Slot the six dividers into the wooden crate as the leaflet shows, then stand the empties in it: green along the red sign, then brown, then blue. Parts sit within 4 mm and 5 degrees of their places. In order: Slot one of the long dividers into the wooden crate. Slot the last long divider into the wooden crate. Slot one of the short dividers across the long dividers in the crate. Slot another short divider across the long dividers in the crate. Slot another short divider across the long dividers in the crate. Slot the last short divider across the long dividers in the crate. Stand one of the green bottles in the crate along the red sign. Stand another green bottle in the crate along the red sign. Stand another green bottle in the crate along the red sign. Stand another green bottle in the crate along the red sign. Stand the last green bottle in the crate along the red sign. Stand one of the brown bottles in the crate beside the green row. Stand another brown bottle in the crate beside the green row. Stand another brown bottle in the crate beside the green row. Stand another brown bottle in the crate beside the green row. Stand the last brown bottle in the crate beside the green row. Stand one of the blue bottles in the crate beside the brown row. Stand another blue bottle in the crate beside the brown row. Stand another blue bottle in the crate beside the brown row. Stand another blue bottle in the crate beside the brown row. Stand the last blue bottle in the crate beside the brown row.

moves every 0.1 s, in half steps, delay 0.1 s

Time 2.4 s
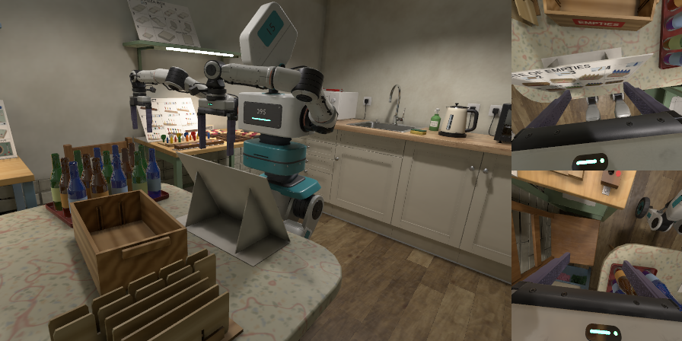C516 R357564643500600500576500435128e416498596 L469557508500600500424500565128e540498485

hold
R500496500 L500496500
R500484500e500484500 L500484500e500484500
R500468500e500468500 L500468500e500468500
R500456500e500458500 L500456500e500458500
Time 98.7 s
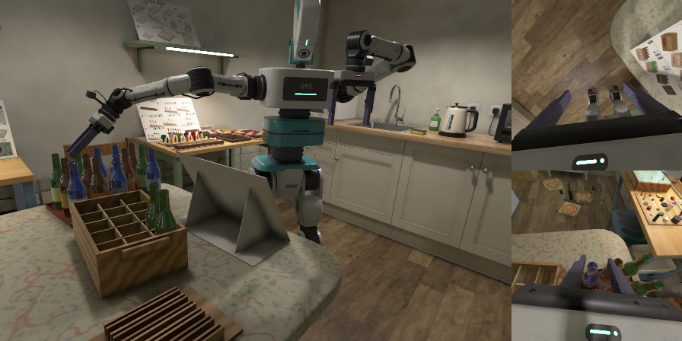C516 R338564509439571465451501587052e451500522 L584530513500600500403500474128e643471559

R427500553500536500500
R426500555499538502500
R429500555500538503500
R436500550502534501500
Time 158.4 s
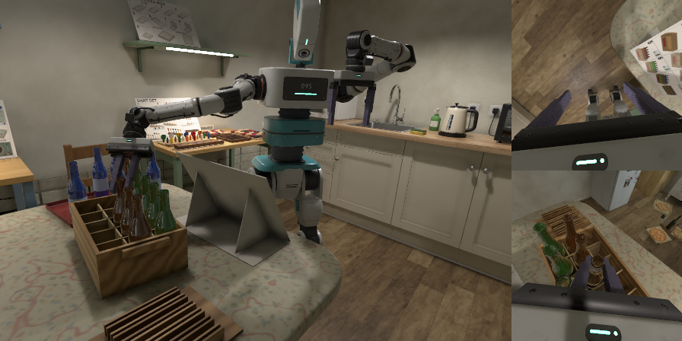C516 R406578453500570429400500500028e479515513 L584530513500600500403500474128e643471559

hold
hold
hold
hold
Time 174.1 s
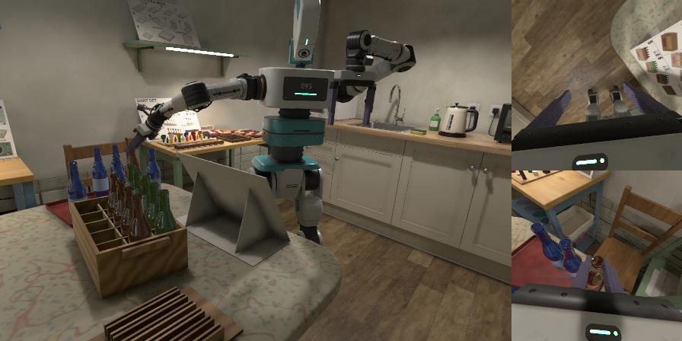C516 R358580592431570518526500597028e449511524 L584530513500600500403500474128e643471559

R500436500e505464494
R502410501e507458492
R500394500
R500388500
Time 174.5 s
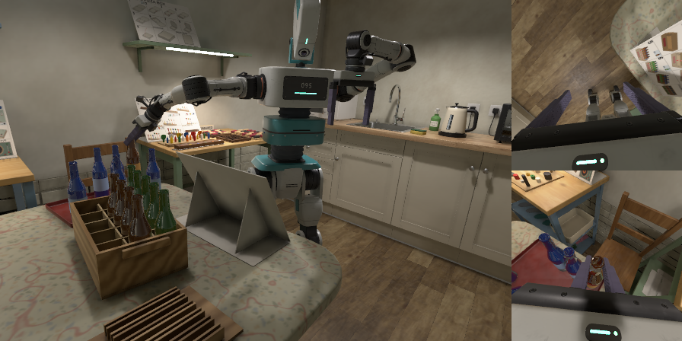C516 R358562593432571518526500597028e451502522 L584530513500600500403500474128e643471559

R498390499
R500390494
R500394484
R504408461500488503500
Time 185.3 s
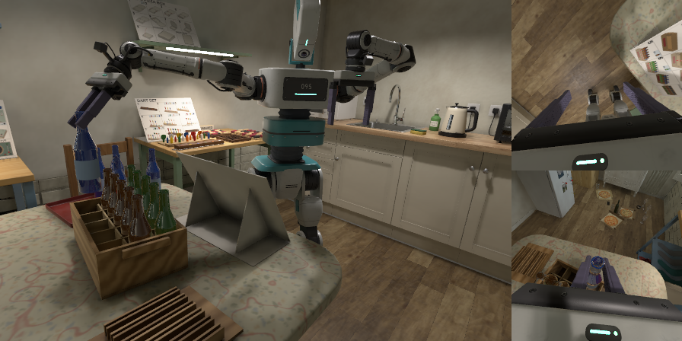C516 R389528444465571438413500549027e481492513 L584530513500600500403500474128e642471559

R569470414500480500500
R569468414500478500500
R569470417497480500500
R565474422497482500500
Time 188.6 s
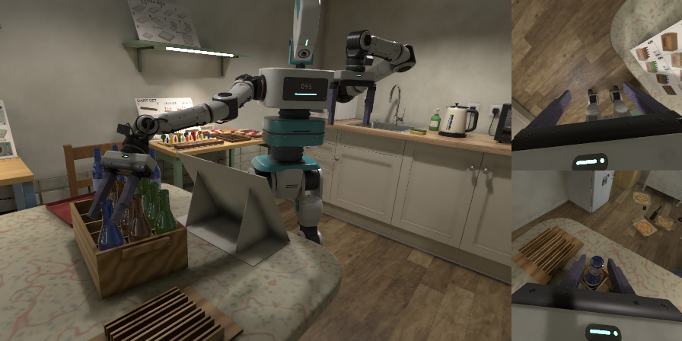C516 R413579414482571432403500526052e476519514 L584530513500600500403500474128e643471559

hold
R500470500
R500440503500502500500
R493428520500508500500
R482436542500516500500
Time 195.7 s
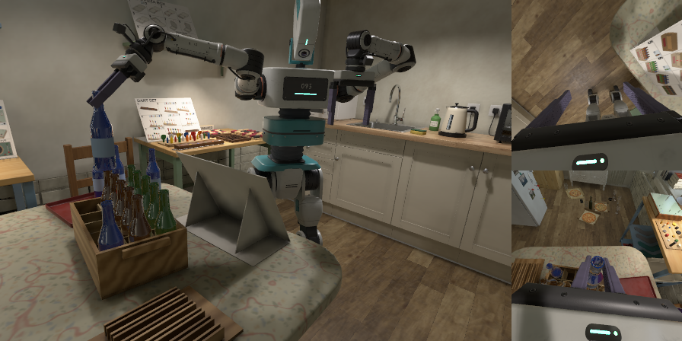C516 R392517455449571451431499572027e495484514 L584530513500600500403500474128e643471559

R538502395498468499500
R537502400497468500500
R534504405499470502500
R527510426500478500500
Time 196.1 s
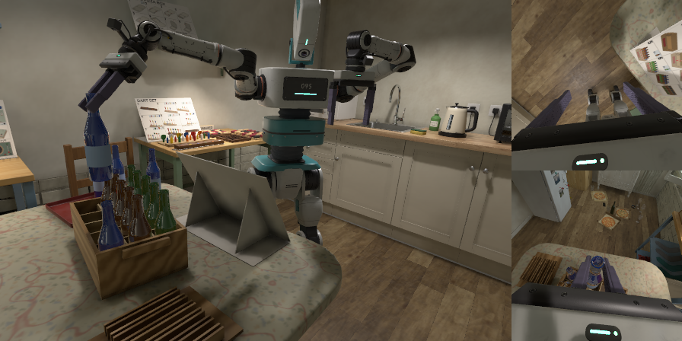C516 R399518435460571442417499556027e488484514 L584530513500600500403500474128e643471559

R519516450498486499500
R508514475497492500500
R501510493
R499504502500500500500
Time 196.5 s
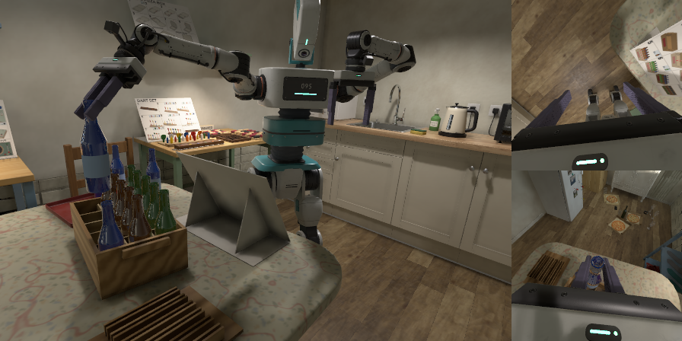C516 R401521428464570439413500550027e485486513 L584530513500600500403500474128e643471559

hold
hold
hold
hold
R500520500
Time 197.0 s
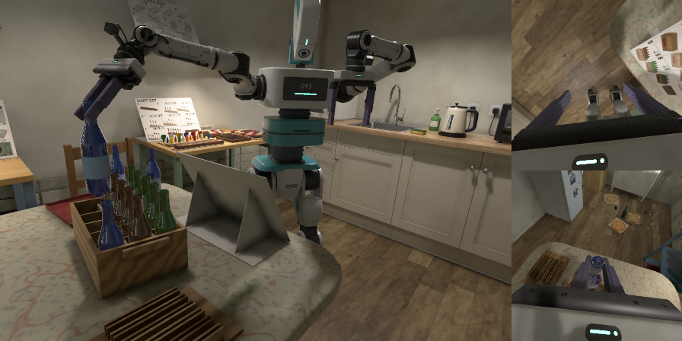C516 R401521428464571439414500550027e485486513 L584530513500600500403500474128e643471559

R500544500
R500572500
R500590500
R500600500
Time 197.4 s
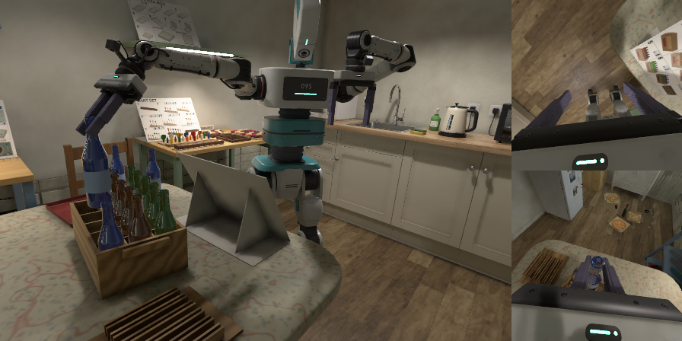C516 R401536428464570438414500550027e487493512 L584530513500600500403500474128e643471559

R502602501
R502604501
R502602501
R499598502e493546502
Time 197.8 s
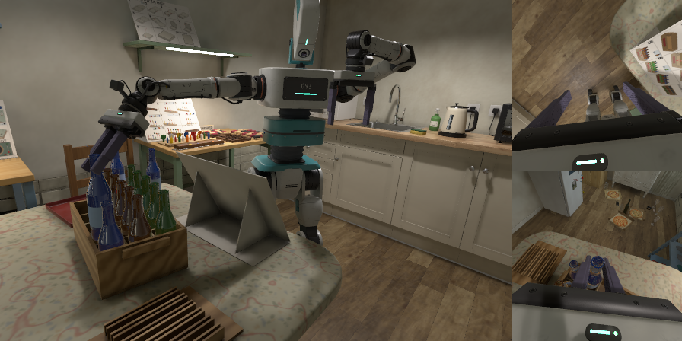C516 R401562428464570439414500550027e488505511 L584530513500600500403500474128e643471559

R499592502e487542502
R502572501
R502550501
R502532501
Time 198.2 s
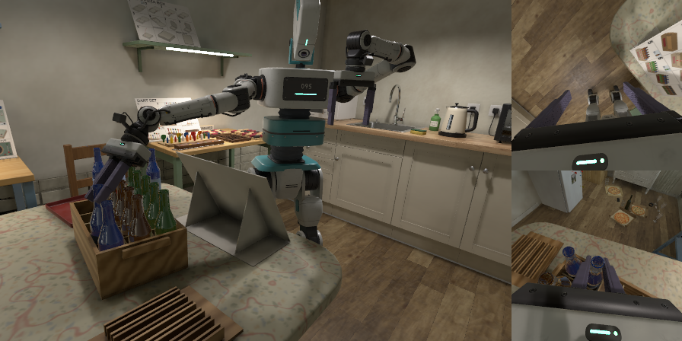C516 R401576428464570439414500550027e486513512 L584530513500600500403500474128e643471559

R500522503500500500525
R500512500
R500502500
hold
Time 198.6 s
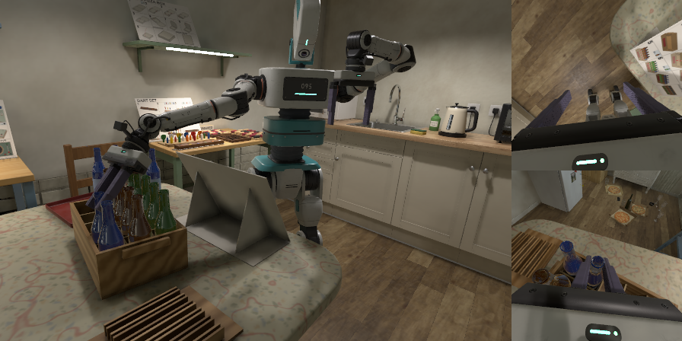C516 R401579428464570439414500550027e485515512 L584530513500600500403500474128e643471559

hold
hold
hold
hold
R500468500
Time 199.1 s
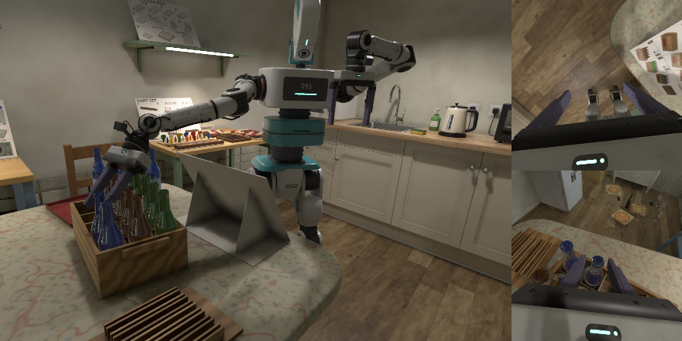C516 R401579428464570439414500550052e485515512 L584530513500600500403500474128e643471559

R500438503500502500500
R499428528501508498500
R494436556501516498500
R490462584500522500500
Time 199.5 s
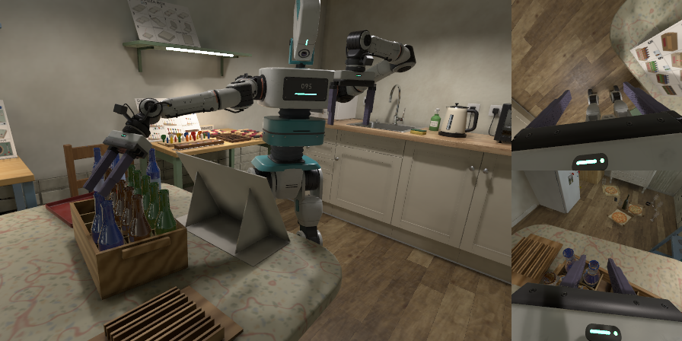C516 R400564437460571442418500557052e491506511 L584530513500600500403500474128e642471559

R489488604500528500500
R488500614500532500500e556488503
R488504614502532501500e551490505
R489504617503532500500e543496505
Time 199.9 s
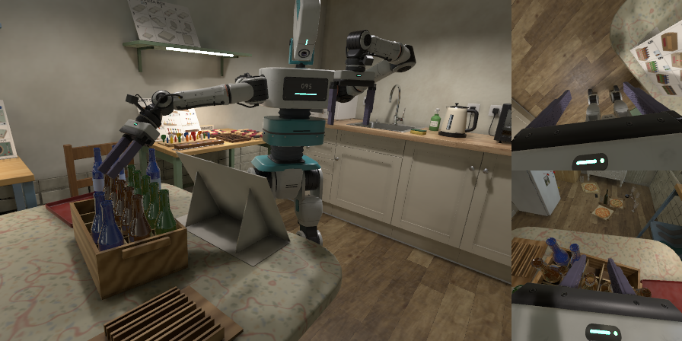C516 R398563461447570452433500574052e504504512 L584530513500600500403500474128e642471559

R489504617501532498500e534498506
R489504617501532498500e529492506
R489504617503532500500e524494505
R489504617503532500500e517496504
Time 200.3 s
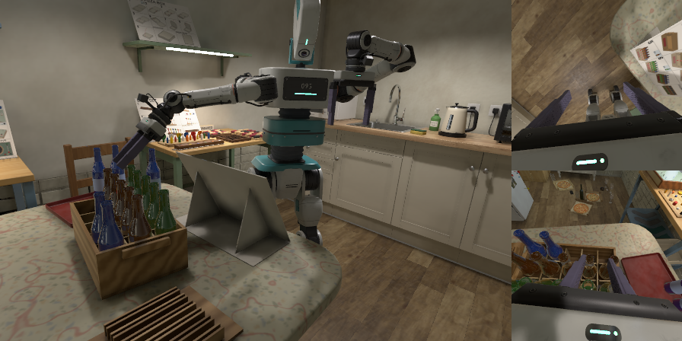C516 R395563484439571464450500586052e510503513 L584530513500600500403500474128e643471559

R490504618500534500500e510496504
R491504617500532500500e509498502
R491502617503532500500e504500501
R491502617503532500500e496496499
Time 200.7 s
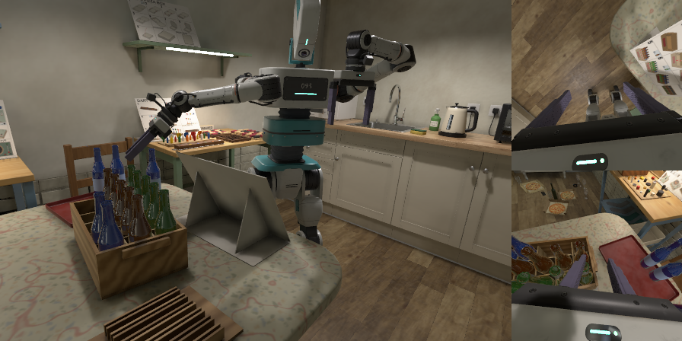C516 R393564509432571480472500596052e512503514 L584530513500600500403500474128e642471559

R491500617500532500500e490494496
R491502617500532500500e483498496
R493504615501532498500e476506495
R493502615503532500500e468500494
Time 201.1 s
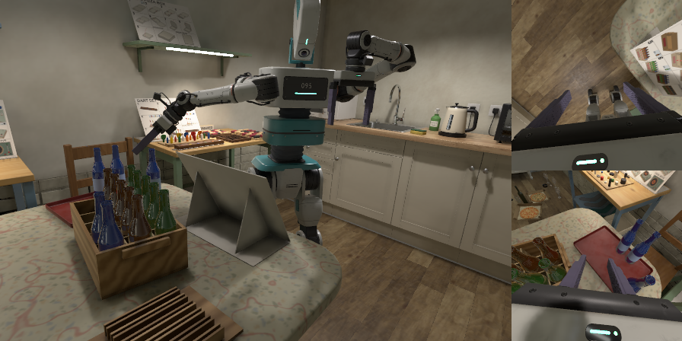C516 R391564535429571497496501600052e509503513 L584530513500600500403500474128e643471559

R493500615502532501500
R494502611500530500500
R496502602501528498500e453506493
R497502580501522498500e460498494
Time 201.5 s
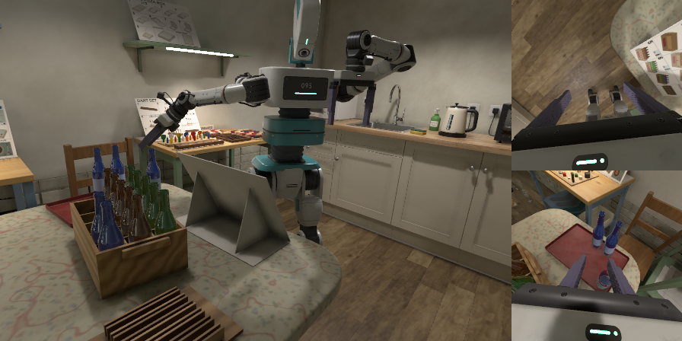C516 R390564559431571513519500598052e500504511 L584530513500600500403500474128e643471559

R498502554500516500500e469500499
R499504531e486506498
R500504516502504501500
R499502507
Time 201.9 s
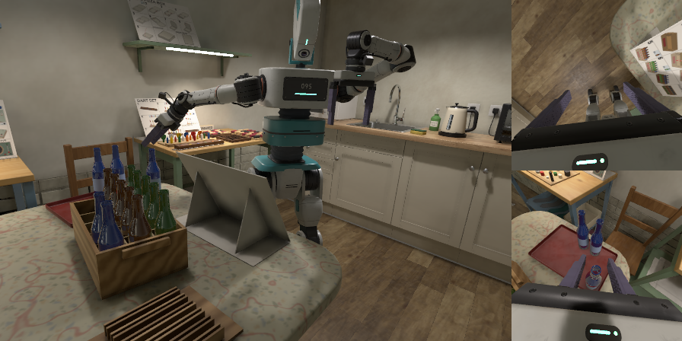C516 R389565567432571518526500597052e495505511 L584530513500600500403500474128e643471559

hold
hold
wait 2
R498518499
R498538499
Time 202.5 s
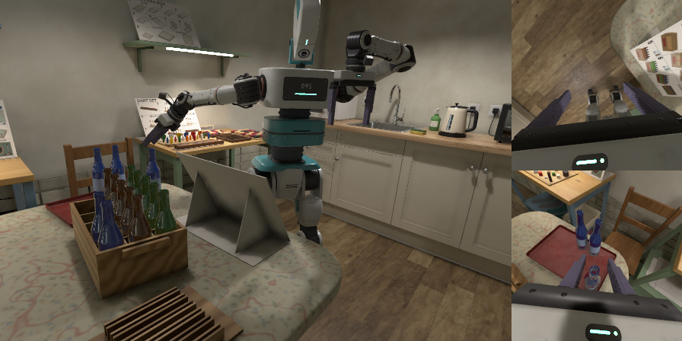C516 R389566568431570519526500597052e495507511 L584530513500600500403500474128e643471559

R499548502
R500548500
R501542498e496524505
R500534500498500499460e496518502
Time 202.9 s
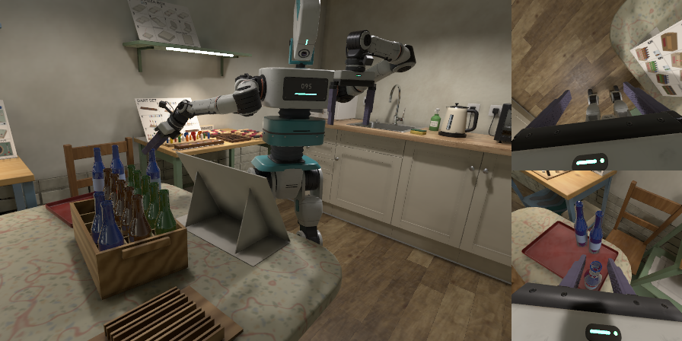C516 R389577567431570519526500597052e495515512 L584530513500600500403500474128e643471559

R500520500500500500460
R500510500500500500460
hold
R500500500500500500460
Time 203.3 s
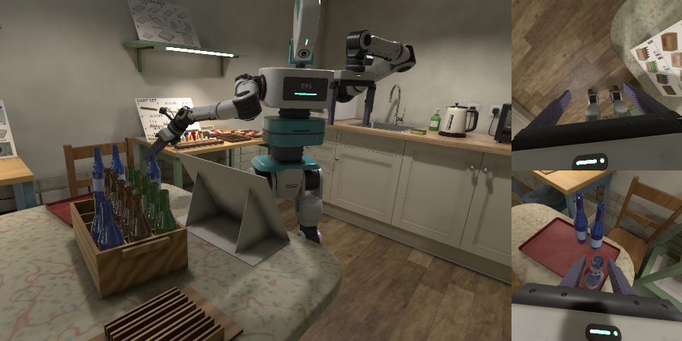C516 R389580568432571518526500596028e495517512 L584530513500600500403500474128e643471559

R500500500501500498472
hold
R500500500500500500500
hold
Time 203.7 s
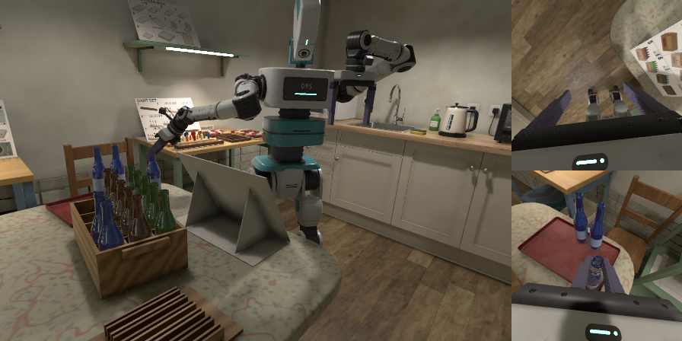C516 R389580568432571519526500596028e495517512 L584530513500600500403500474128e643471559

hold
R500468497
R499434492500498500500
R500412476500492500500e511424494
R500404455499486502500e524418500
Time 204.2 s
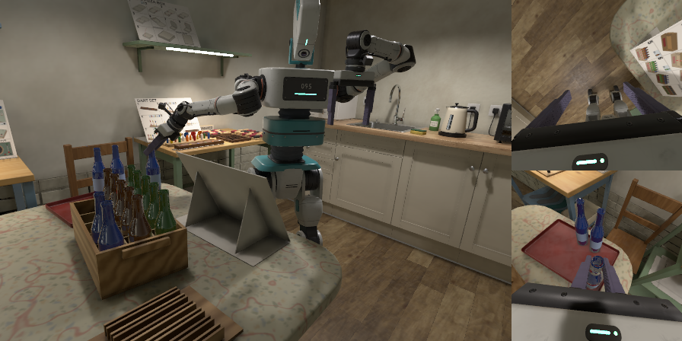C516 R389571566432571518525499597028e496506511 L583530513500600500403500474128e643471559

R498408432499478502500e533430505
R497418418500470503500e535448509
R495426411500468503500e533450510
R496428410499470502500e526454512
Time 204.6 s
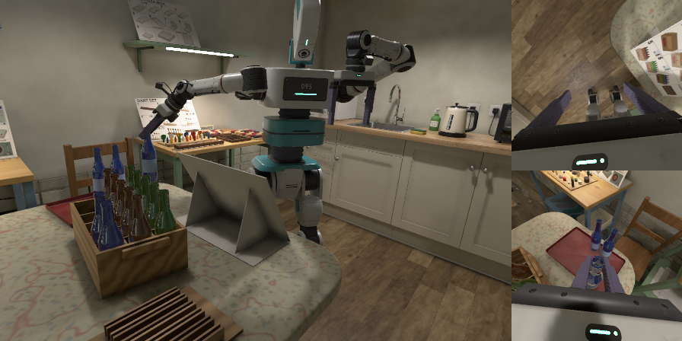C516 R389551551430571505507500600028e503492513 L584530513500600500403500474128e643471559

R498428408499470502500e524458512
R499428406499468502500
R499428406499468502500
R498428408499468502500
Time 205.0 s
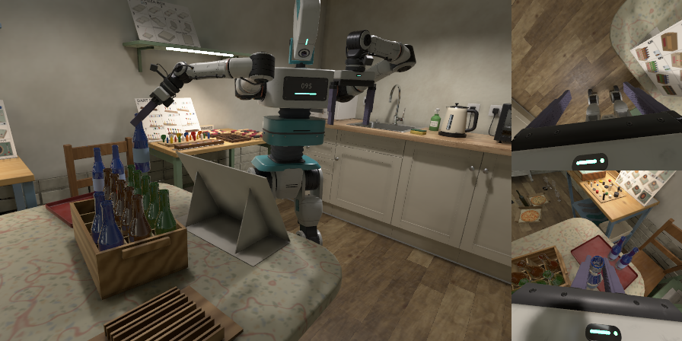C516 R389536530431571488483500599028e507483516 L584530513500600500403500474128e643471559

R499428406500470500500
R500432405500470500500
R500444399499468502500e492466512
R499460394499466502500
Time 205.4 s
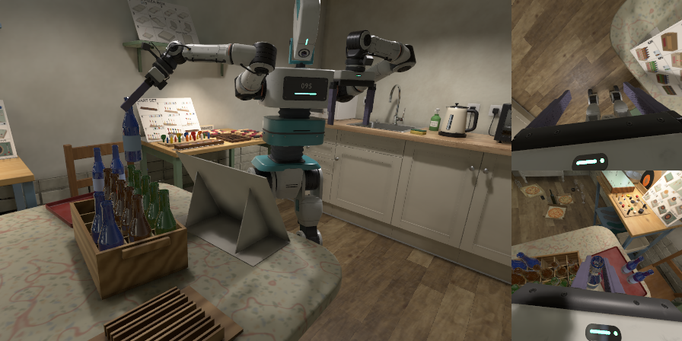C516 R389521509435571473461499592028e506475518 L584530513500600500403500474128e643471559

R502476388497468500500
R502490385497468500500
R501498382499468502500
R502498385499468502500
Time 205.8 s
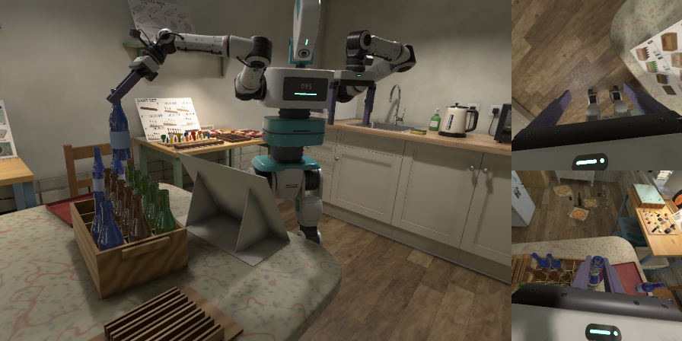C516 R389516484444571457439500580028e501474517 L584530513500600500403500474128e643471559

R503500384499470502500
R502500385499470502500
R503502386498468499500
R502504393498470499500
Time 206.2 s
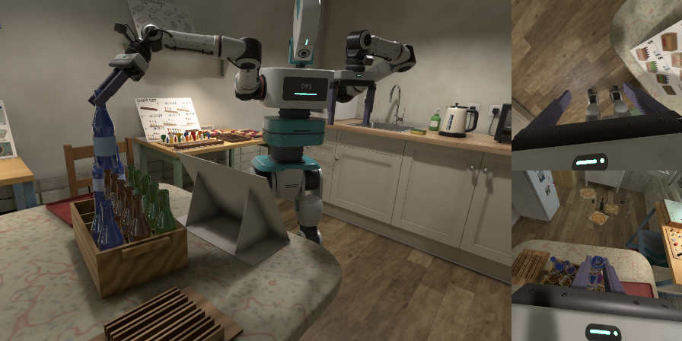C516 R390516459455571446423499563028e490476516 L584530513500600500403500474128e643471559

R503512418497478500500
R502522446497486500500
R501520474497492500500
R499512492
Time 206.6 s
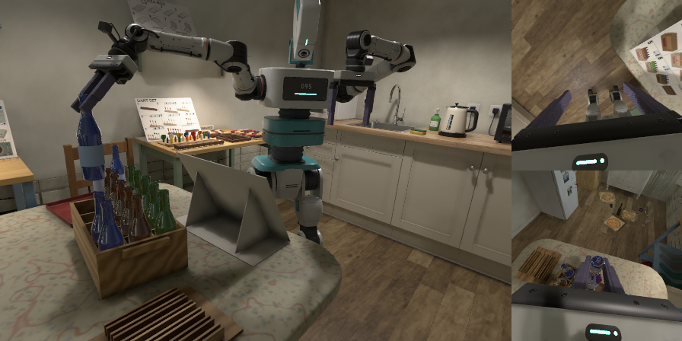C516 R390520443464571439414500551028e482479516 L584530513500600500403500474128e643471559

R500506500500500500500
hold
hold
hold
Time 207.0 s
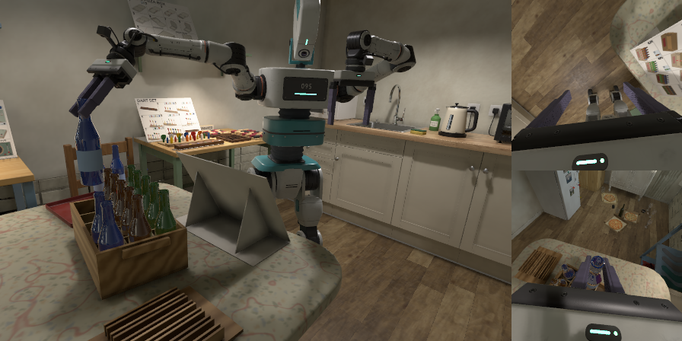C516 R390521442464571439414500550028e482480515 L584530513500600500403500474128e643471559

hold
R502520501
R500544500
R498570499
R499590502e505532491
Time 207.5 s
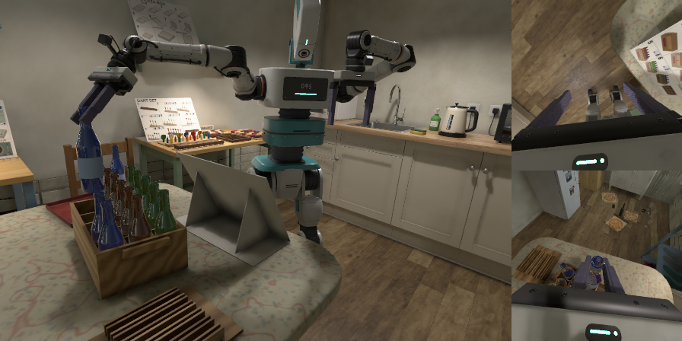C516 R390530442465571439414500550028e483483514 L584530513500600500403500474128e643471559

R500600503e501538490
R502602501e498546490
R500604503e494548492
R500602503
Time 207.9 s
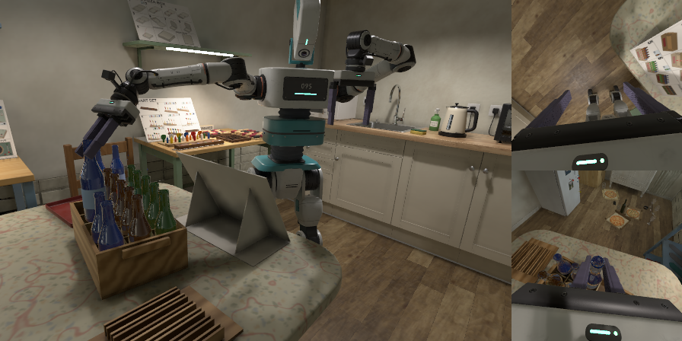C516 R390553442464570439414500550028e483493512 L584530513500600500403500474128e643471559

R502600501
R502592501
R502572501
R502550501
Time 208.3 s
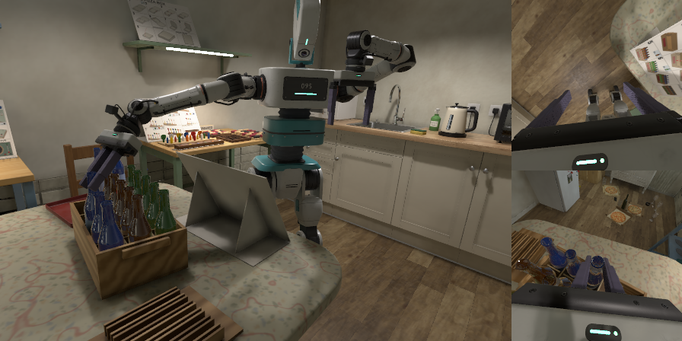C516 R390574442464571439414500550028e481504512 L584530513500600500403500474128e643471559

R502532501
R500522500500500500525
R500510500
hold
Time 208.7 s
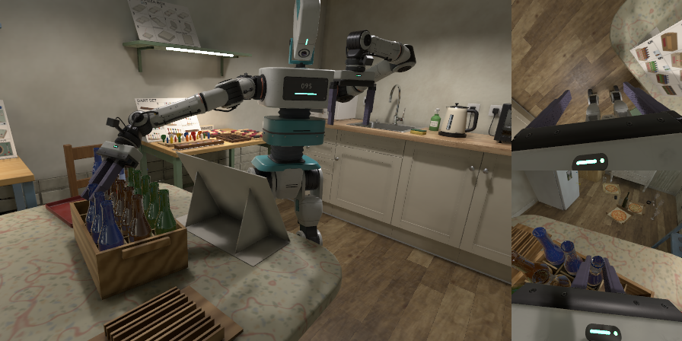C516 R390579442464570439414500550028e480508512 L584530513500600500403500474128e643471559

R502502501
hold
hold
hold
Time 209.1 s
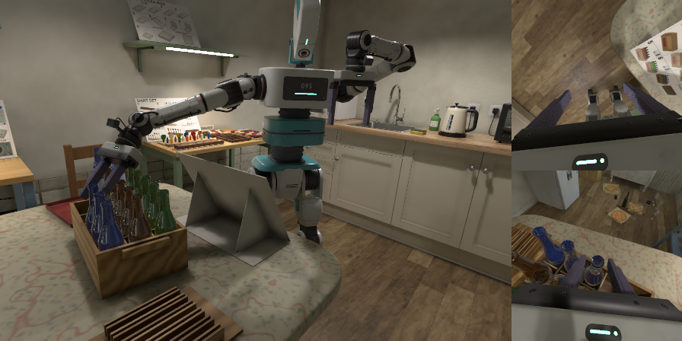C516 R390579442464571439414500550053e480508512 L584530513500600500403500474128e643471559

hold
R500470500
R497440503
R489428522500504500500
R479432545500508500500e510450501
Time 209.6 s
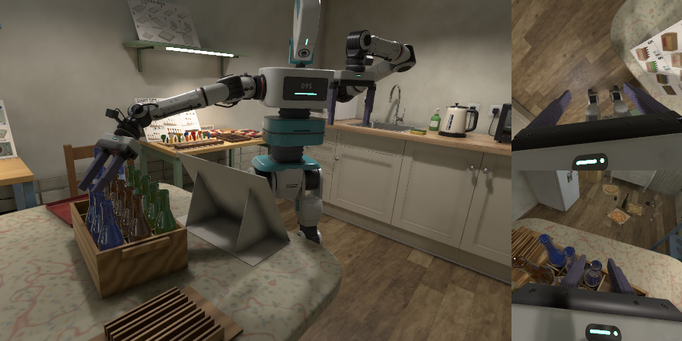C516 R389569444464570439414500551053e482502512 L584530513500600500403500474128e643471559

R465458571500514500500e506458502
R457488590500518500500
R453502597501518498500
R452502598501518498500
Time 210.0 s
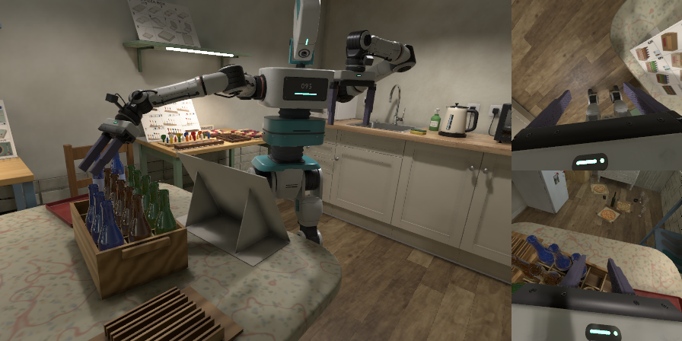C516 R380563462457571444421500561053e481496512 L584530513500600500403500474128e643471559

R452502598502520501500
R452502598502520501500e478494504
R453502597500520500500
R453502597500518500500
